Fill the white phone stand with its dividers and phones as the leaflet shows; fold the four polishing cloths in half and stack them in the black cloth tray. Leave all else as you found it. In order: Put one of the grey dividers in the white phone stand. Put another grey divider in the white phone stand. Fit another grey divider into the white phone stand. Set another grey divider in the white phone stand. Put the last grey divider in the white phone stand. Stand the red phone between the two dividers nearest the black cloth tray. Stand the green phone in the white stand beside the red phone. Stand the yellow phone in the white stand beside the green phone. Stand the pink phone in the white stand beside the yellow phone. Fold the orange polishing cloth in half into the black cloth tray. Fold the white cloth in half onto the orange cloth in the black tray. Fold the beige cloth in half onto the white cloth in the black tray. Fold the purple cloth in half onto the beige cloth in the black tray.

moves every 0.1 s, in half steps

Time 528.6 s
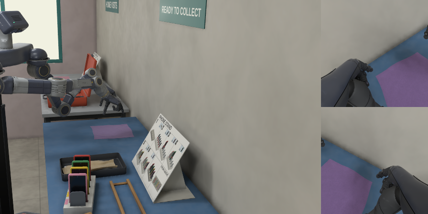C516 R435665776496599517597500526072t515488623i515606623m506544574r490541566l479539560e373607692 L423665824505598483403501475071t515512623i515396624m506456574r490459566l479461560e352665788

Le537498466
Le538494468
Le538492468
Le538490468
Le540488466
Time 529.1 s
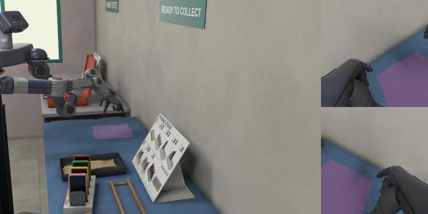C516 R435665776496599517597500526072t515488623i515606623m506544574r490541566l479539560e373607692 L423665824505598483403501475071t515512623i515396624m506456574r490459566l479461560e362664779

Le543484467
Le543482467
Le543478467
L497498500e544472465
Le545468467
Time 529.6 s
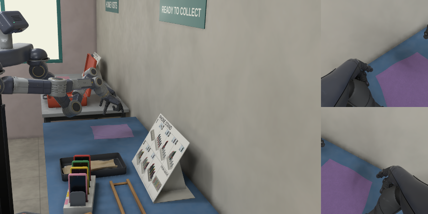C516 R435665776496599517597500526072t515488623i515606623m506544574r490541566l479539560e373607692 L423665824505598483403501475071t515512623i515396624m506456574r490459566l479461560e374658769

Le545464467
Le547460468
Le547454468
Le547450471
Le545444472
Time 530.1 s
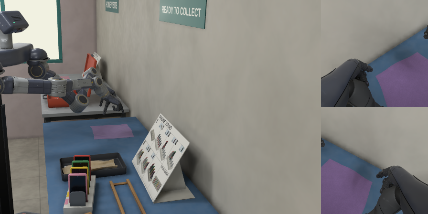C516 R435665776496599517597500526072t515488623i515606623m506544574r490541566l479539560e373607692 L423665824505598483403501475071t515512623i515396624m506456574r490459566l479461560e387646760

Le533454480
L499498499
hold
hold
hold
hold
